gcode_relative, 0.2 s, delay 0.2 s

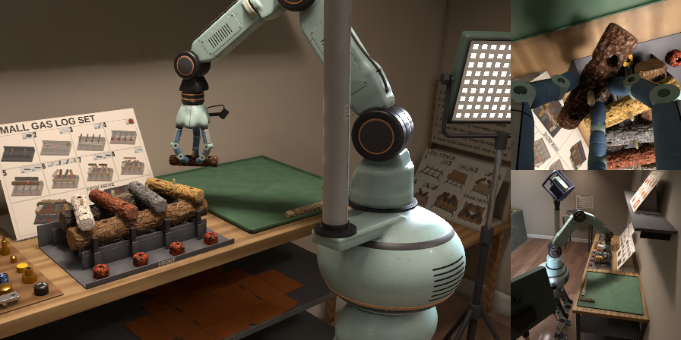R 454 203 175, 0 -1 -100, -71 70 0, 32, tips 0 -28 146, 17 13 144, -17 13 144. Base. Camera -848 1095 636, 73 -62 -30, -64 -77 3

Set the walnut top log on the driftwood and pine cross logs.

G91 G1 X-15.6 Y41.2 Z1.4 A0.1 B0.3 C14.9 S16.9
